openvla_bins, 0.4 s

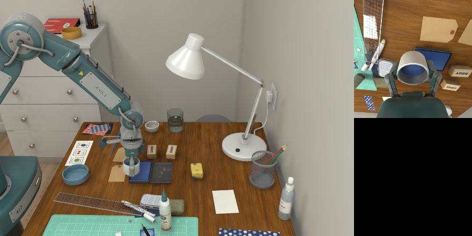R -149 165 1124, -6 86 51, -14 -51 85, 53. Base. Camera 790, -3 -86 -52

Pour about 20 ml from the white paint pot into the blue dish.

54 124 140 126 123 136 172 128 128 128
